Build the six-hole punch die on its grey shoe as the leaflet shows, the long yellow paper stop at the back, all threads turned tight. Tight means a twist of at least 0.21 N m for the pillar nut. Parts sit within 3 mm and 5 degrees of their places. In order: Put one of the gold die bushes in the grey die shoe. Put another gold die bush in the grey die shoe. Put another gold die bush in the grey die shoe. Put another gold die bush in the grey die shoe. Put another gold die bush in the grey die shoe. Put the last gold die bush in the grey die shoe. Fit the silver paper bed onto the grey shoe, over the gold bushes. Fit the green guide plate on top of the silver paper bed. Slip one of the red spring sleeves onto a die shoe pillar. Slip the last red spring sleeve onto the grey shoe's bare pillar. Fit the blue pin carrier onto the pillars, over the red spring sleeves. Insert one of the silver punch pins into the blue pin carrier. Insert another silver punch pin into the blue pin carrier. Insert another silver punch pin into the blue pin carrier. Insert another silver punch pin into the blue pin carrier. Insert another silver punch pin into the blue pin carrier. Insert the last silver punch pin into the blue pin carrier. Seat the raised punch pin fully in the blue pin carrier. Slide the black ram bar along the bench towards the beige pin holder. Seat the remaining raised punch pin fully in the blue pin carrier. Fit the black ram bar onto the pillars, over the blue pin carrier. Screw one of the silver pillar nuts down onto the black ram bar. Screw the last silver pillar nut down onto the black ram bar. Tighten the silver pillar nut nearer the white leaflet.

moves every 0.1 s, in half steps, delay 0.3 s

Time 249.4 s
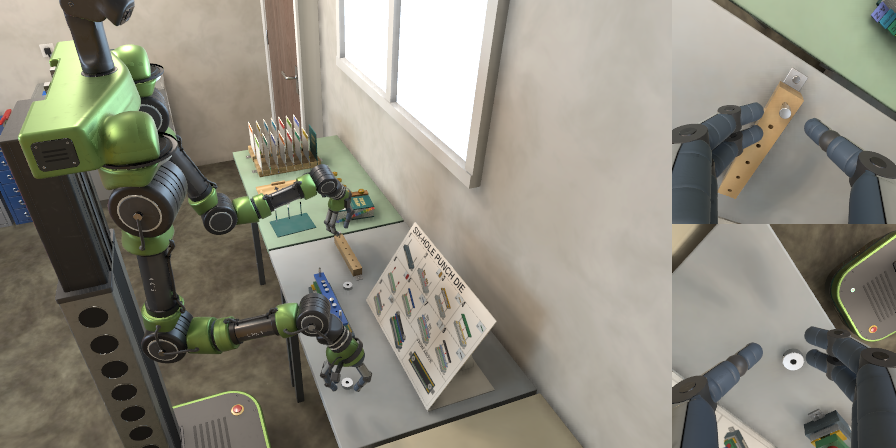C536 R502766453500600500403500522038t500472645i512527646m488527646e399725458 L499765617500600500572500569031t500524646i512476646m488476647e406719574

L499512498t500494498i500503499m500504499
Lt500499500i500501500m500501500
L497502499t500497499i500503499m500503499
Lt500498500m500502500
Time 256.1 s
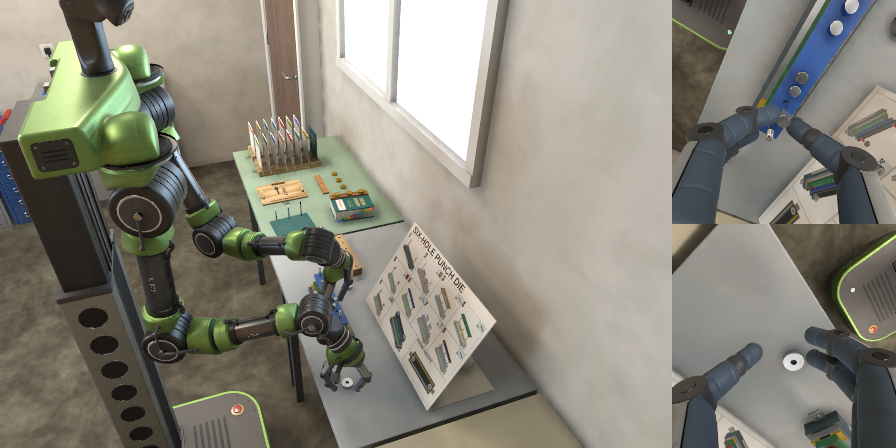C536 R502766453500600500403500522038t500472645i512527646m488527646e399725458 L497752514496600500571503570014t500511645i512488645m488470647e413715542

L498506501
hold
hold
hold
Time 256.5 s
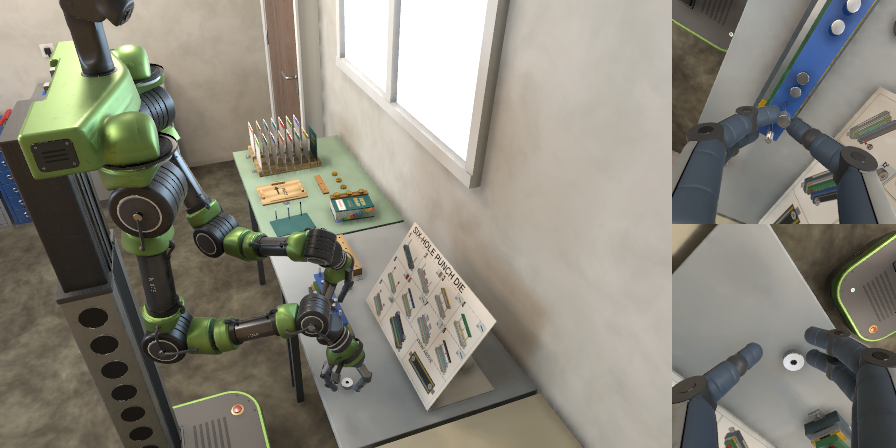C536 R502766453500600500403500522038t500472645i512527646m488527646e399725458 L497753514495600500571503570014t500511645i512488645m488470647e413714542

hold
L497506502
L497512502
L497522502
L497526502
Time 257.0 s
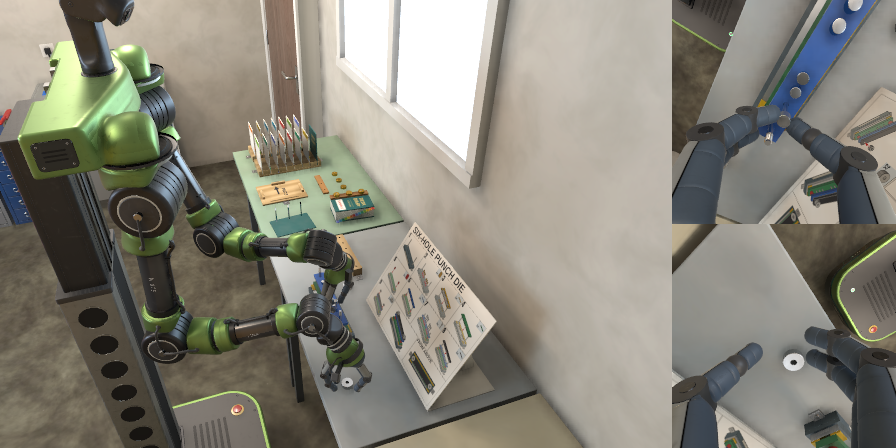C536 R502766453500600500403500522038t500472645i512527646m488527646e399725458 L497754514495600500571503570014t500511645i512488645m488470647e413715542

L498526501
L498522501
L498518501
L498514501
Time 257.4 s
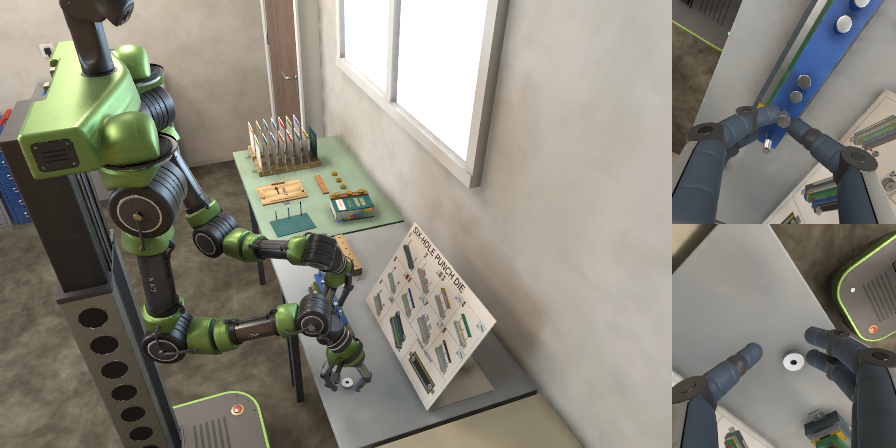C536 R502766453500600500403500522038t500472645i512527646m488527646e399725458 L497757514495600500571504570014t500511645i512488645m488470647e412715542

hold
hold
hold
hold
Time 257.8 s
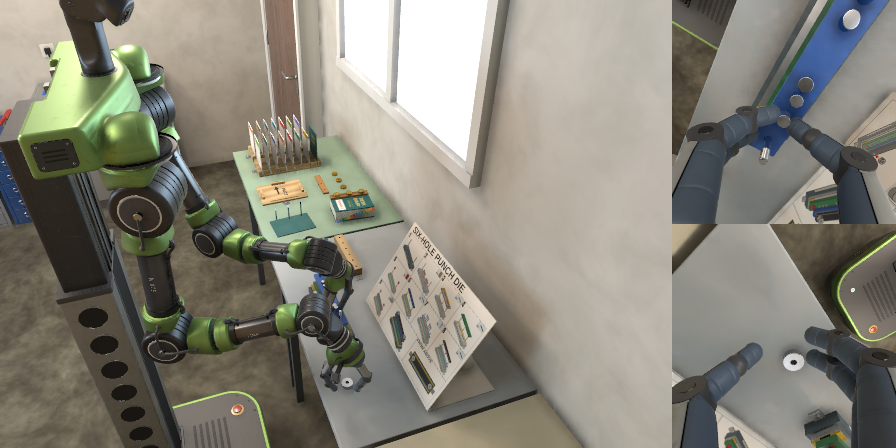C536 R502766453500600500403500522038t500472645i512527646m488527646e399725458 L497760514495600500571503570014t500511645i512488645m488470647e412715542

L497500502t500500501i500502499m500499500
Lt500499500i500501500m500499500
Lt500501500i500498500m500498500
L497498499t500503499i500497500m500497500
L497484499t500504499i500496500m500496500
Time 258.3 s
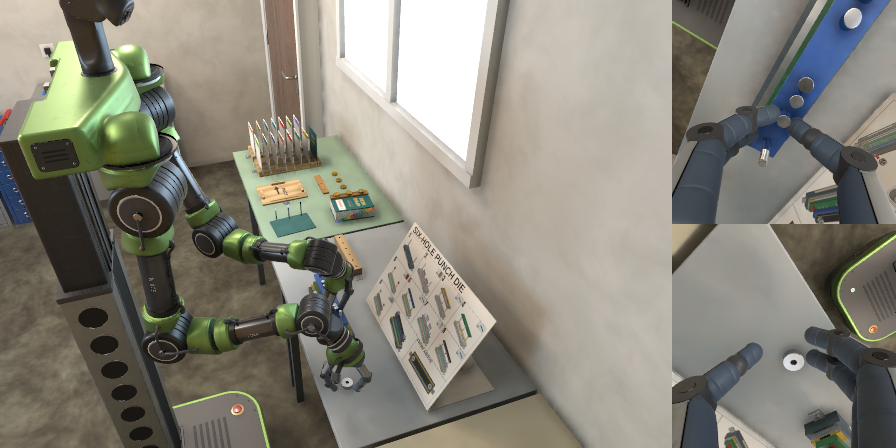C536 R502766453500600500403500522038t500472645i512527646m488527646e399725458 L497761514495600500571503570015t500511646i512488645m488470647e412715542

L497468502502500499500t500513500i500490501m500492500
L494460509507500496500t500514500i500489501m500494500
L489464516512500493500i500490501m500498500
L481474530518500487500t500506500m500503500
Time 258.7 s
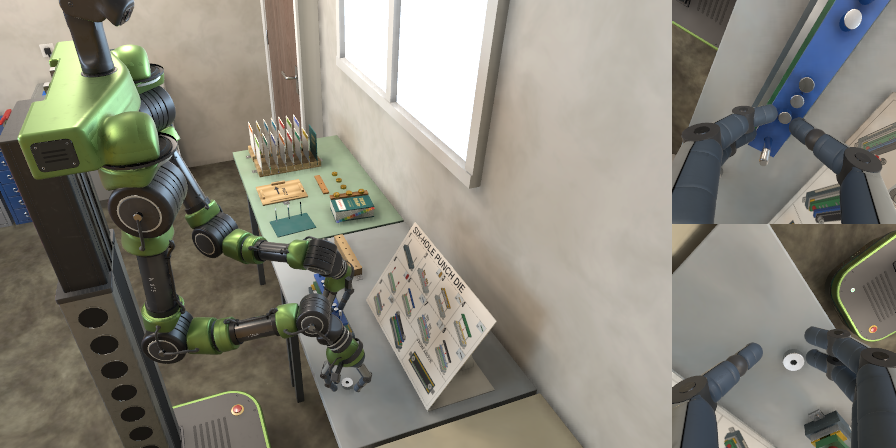C536 R502766453500600500403500522038t500472645i512527646m488527646e399725458 L497760514495600500571503570021t500514645i512485645m488467647e412715542

L476484541523500484500m500506500
L478498540521502485500m500507500
L483508529519502488500m500507500
L488510519512500493500m500506500
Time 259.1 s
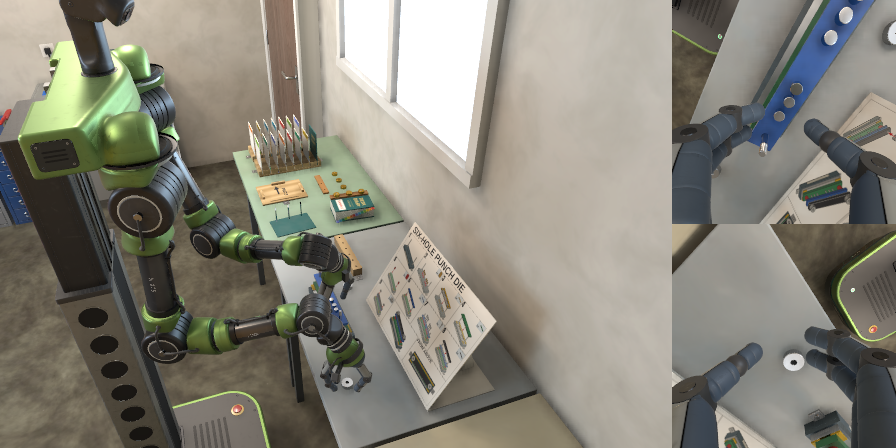C536 R502766453500600500403500522038t500472645i512527646m488527646e399725458 L496754517500600507571495570041t500527645i512474646m488464647e410716542

L494506509507500496500
hold
hold
hold
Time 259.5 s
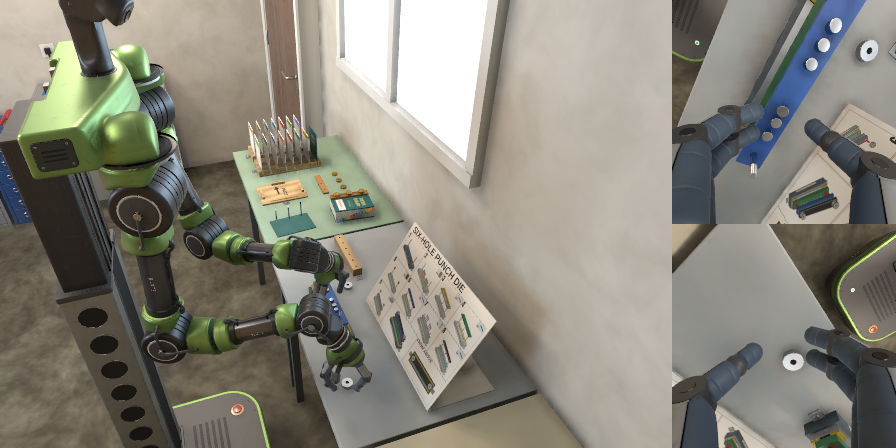C536 R502766453500600500403500522038t500472645i512527646m488527646e399725458 L493755522506598516571484569038t500528645i512474646m488471647e405718544

L498506501t500496500i500504500m500505500
L498514501
L497520502499500498500t500499500i500499500m500501500
L497520502t500496499i500502500m500503499
L497516502t500499500m500502500
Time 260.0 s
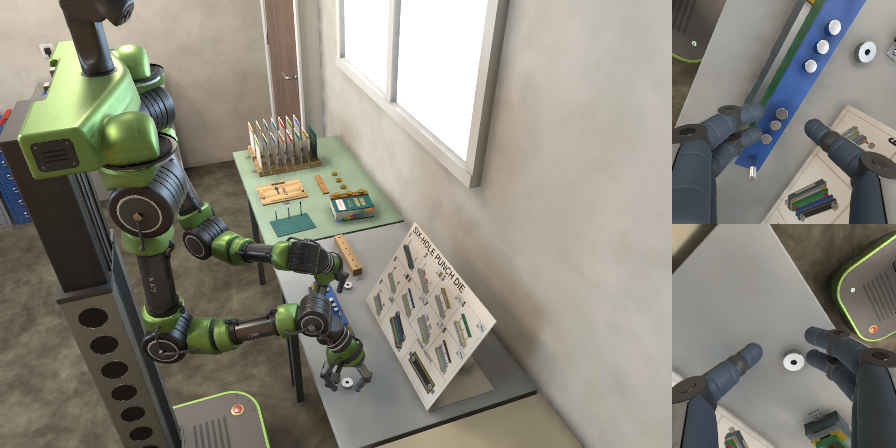C536 R502766453500600500403500522038t500472645i512527646m488527646e399725458 L493756522507598517571483568036t500527645i512474646m488473647e404719544

L498512501t500497500m500503500
Lt500497500i500502500m500503500
Lt500500501m500500501
Lm500499500
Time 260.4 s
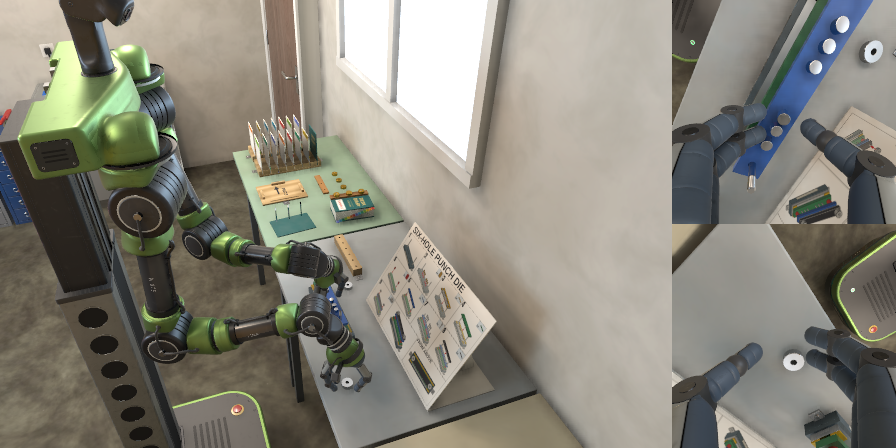C536 R502766453500600500403500522038t500472645i512527646m488527646e399725458 L493759522507598517571483569029t500523645i512477646m488477646e403719545

Lt500502500
Lt500501500i500500501
hold
Lt500498501i500503499m500498500
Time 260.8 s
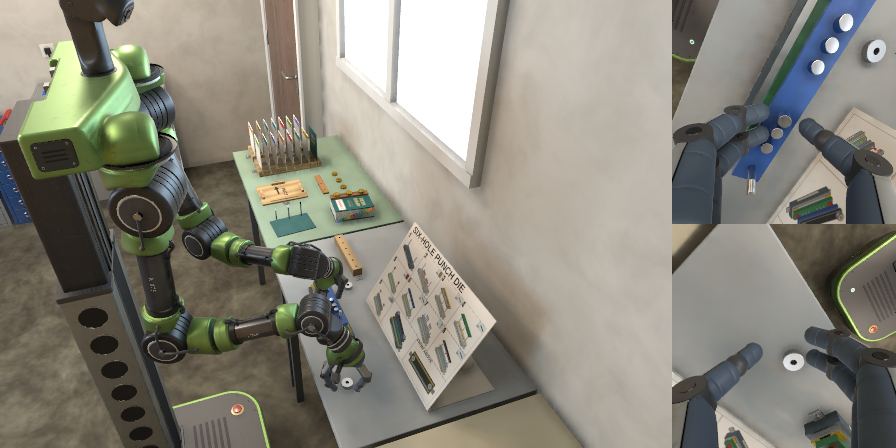C536 R502766453500600500403500522038t500472645i512527646m488527646e399725458 L493760522507598517571483569027t500523646i512479647m488478646e403719545

Li500504499
Li500504499m500498500
Lt500498501i500503500m500497500
Lt500498500i500503499
Lt500497500i500503499m500497500
Lt500497500i500503499m500496501
Lt500497500i500503500m500496501
Lt500497500m500496501
Lt500496500i500503500m500496501
Lt500496499i500503499m500496501
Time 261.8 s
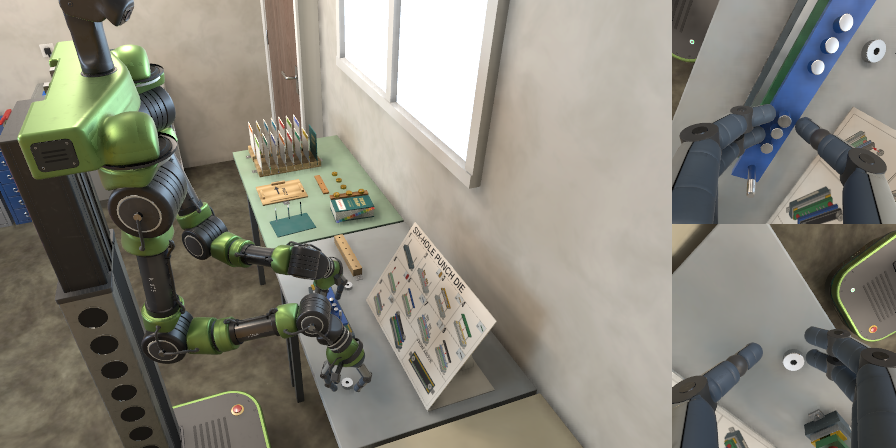C536 R502766453500600500403500522038t500472645i512527646m488527646e399725458 L493760522507598517571483569020t500517647i512486645m488475646e403719545

Lt500496499i500503499
Lt500496499i500503499
hold
Lt500496499i500503499
Lt500496499
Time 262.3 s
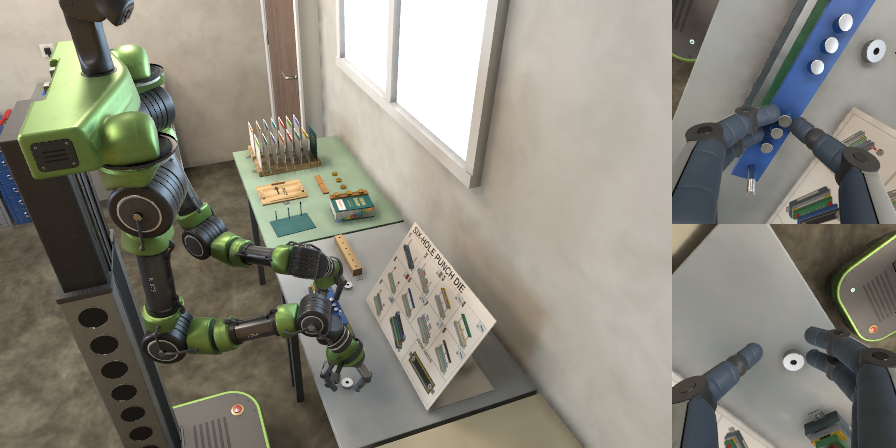C536 R502766453500600500403500522038t500472645i512527646m488527646e399725458 L493760522507598517571483569015t500513646i512488645m488474646e403719545

Lt500496499
Lt500496498
Lt500496498
hold
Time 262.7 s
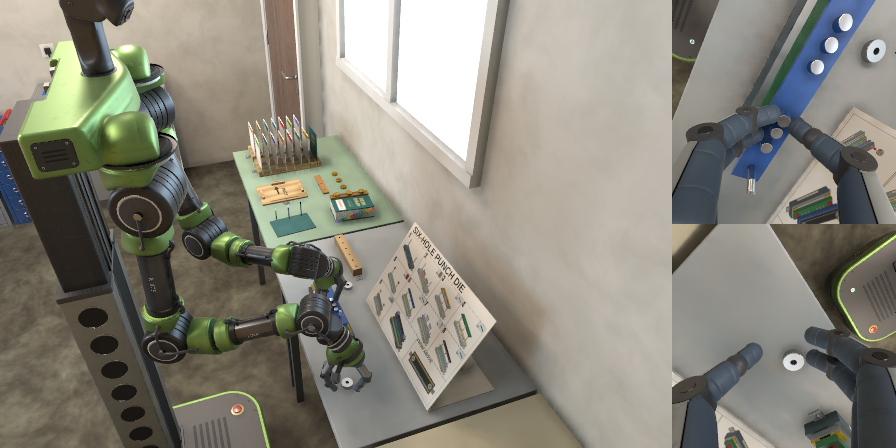C536 R502766453500600500403500522038t500472645i512527646m488527646e399725458 L493760522507598517571483569013t500512646i512488645m488474646e403719545

L497498502497500502500
L498496504492500503500
L499496506486500504500
L500496507483500506500t500499500m500498500
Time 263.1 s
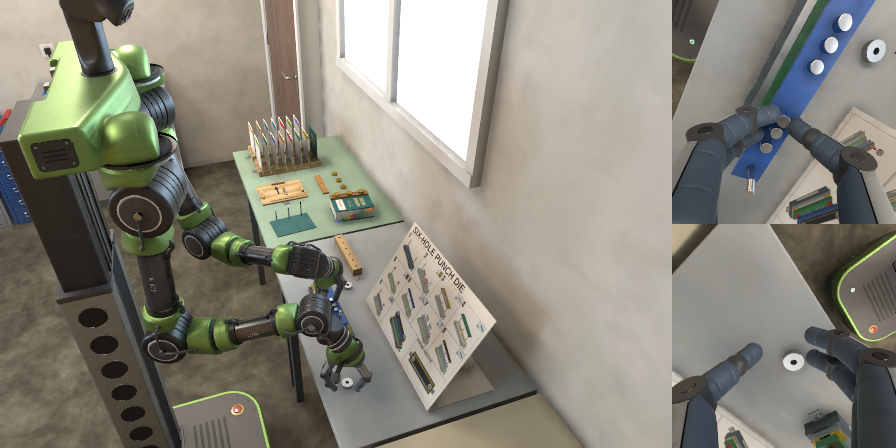C536 R502766453500600500403500522038t500472645i512527646m488527646e399725458 L493760522507598517571483569012t500511645i512488645m488474646e403719545

L500496507481500507500m500498500
L499496506481500507500
L499496506483500506500m500498500
Lt500497500
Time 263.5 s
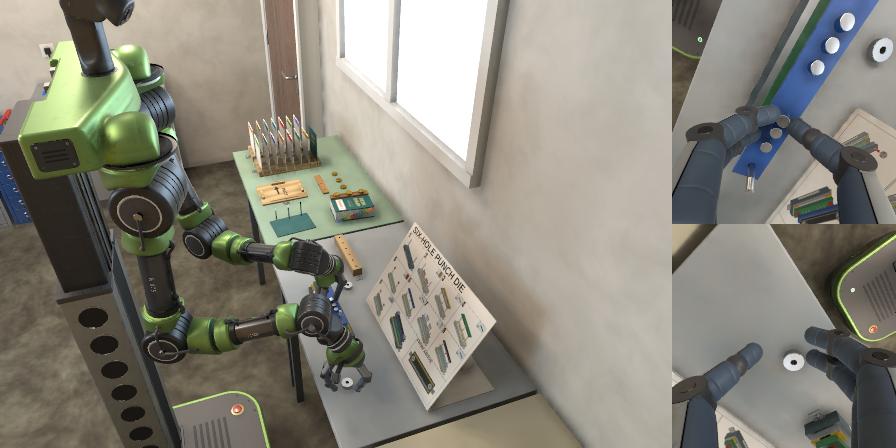C536 R502766453500600500403500522038t500472645i512527646m488527646e399725458 L493760523505599511571489569014t500511645i512488645m488471647e403719546

Lt500497499
hold
L498498501
hold
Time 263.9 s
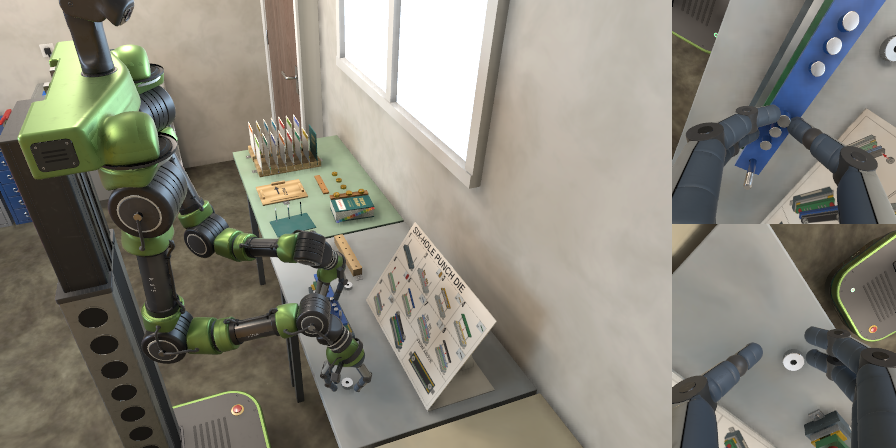C536 R502766453500600500403500522038t500472645i512527646m488527646e399725458 L493759523501600501571498570016t500512646i512488645m488470647e404719548

hold
L499498503497500502500
L499498503494500506500
L500498504493500507500
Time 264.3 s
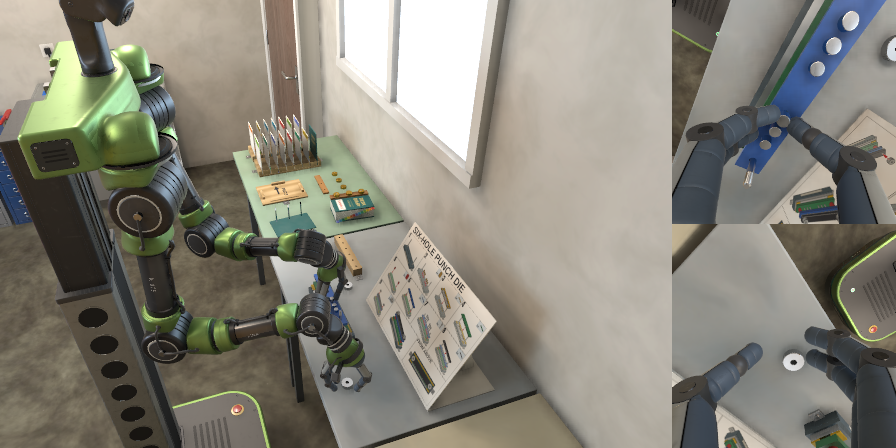C536 R502766453500600500403500522038t500472645i512527646m488527646e399725458 L494759523501600500571499570015t500511646i512488645m488469647e404719548

L500498504493500507500
L499498503494500506500
hold
hold
